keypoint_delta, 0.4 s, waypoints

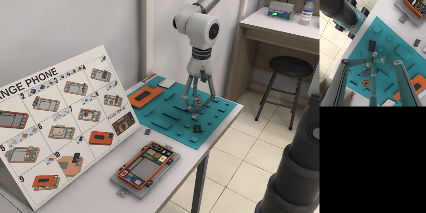R 142 568 817, 2 100 -1, -88 2 47, 2, tips 0 -9 199, 5 5 198, -5 5 198. Base. Camera 626, 1 56 83, 100 -3 0

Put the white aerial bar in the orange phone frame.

R381500366500499498509500496t500507498i495495498m505495497 B500500500
